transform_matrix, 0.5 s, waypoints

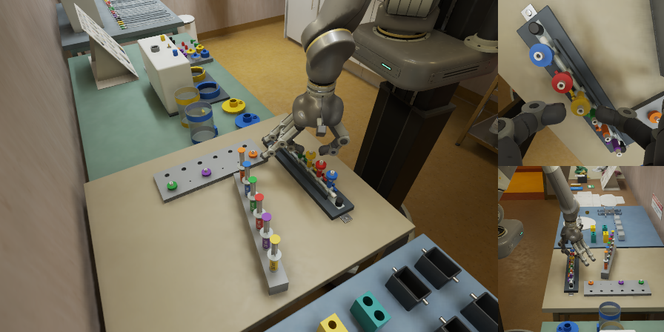R 404 165 98, 0 1 -100, 88 -48 0, 35, tips 0 -31 158, 30 117 164, 0 28 160, -30 120 162. Base. Camera 727 634 599, -22 -68 -70, -94 34 -4
matrix: 0.479 0.878 0.001 0.404 0.878 -0.479 0.006 0.165 0.006 -0.003 -1.000 0.098; gripper: 0.035; thumb: 0.000 -0.031 0.158; index: 0.030 0.117 0.164; middle: 0.000 0.028 0.160; ring: -0.030 0.120 0.162
base: 0.000 0.000 0.000

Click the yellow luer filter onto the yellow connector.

matrix: 0.479 0.878 -0.001 0.404 0.878 -0.479 0.004 0.165 0.003 -0.003 -1.000 0.106; thumb: 0.000 -0.030 0.158; index: 0.030 0.121 0.160; ring: -0.030 0.125 0.157
